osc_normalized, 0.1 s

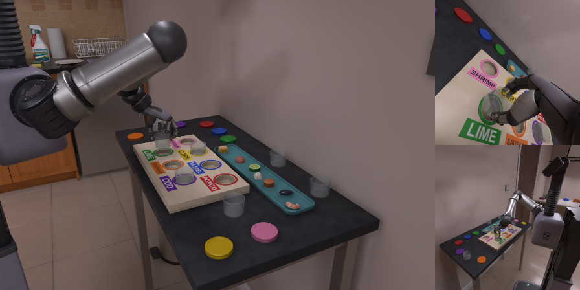R 411 -36 936, 0 1 -100, 84 -54 0, 43, tips 12 9 104, 20 66 106, 5 65 105, -8 35 48. Base. Camera -124 -900 1336, 61 69 -40, 74 -67 -2

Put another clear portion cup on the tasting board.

[-0.001, -0.002, -0.010, -0.006, -0.001, -0.004, 0.29, 0.000, 0.000, 0.000, 0.000, 0.000, 0.000, 0.000, 0.000, 0.000, 0.000, 0.000, 0.000, 0.000, 0.000, 0.000]
